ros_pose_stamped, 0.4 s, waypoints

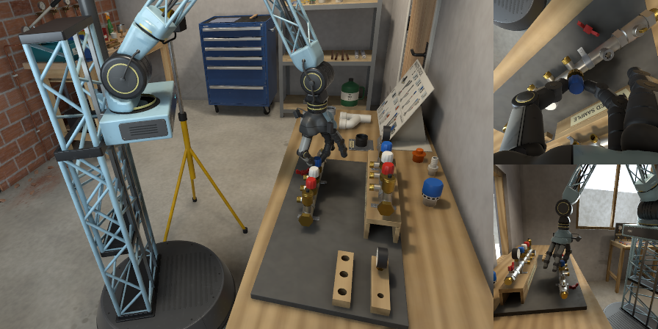R 628 -144 136, 3 1 -100, 90 44 3, 24, tips 0 -24 174, 30 99 175, 0 23 177, -30 97 176. Base. Camera 303 -1137 733, 8 86 -51, 99 -13 -7
pose: {position: {x: 0.6277, y: -0.1435, z: 0.1361}, orientation: {x: 0.530, y: 0.848, z: 0.014, w: 0.008}}
gripper: {position: 0.0236}
thumb: {thumb_x: 0.0000, thumb_y: -0.0238, thumb_z: 0.1738}
index: {index_x: 0.0303, index_y: 0.0993, index_z: 0.1749}
middle: {middle_x: 0.0000, middle_y: 0.0231, middle_z: 0.1767}
ring: {ring_x: -0.0303, ring_y: 0.0969, ring_z: 0.1758}
base: {forward: 0.0000, left: 0.0000, turn_left: 0.000}

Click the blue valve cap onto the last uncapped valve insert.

pose: {position: {x: 0.6272, y: -0.1423, z: 0.1399}, orientation: {x: 0.530, y: 0.848, z: 0.013, w: 0.006}}
gripper: {position: 0.0090}
thumb: {thumb_x: 0.0000, thumb_y: 0.0072, thumb_z: 0.1589}
index: {index_x: 0.0303, index_y: 0.0991, index_z: 0.1751}
middle: {middle_x: 0.0000, middle_y: -0.0253, middle_z: 0.1487}
ring: {ring_x: -0.0303, ring_y: 0.0965, ring_z: 0.1760}
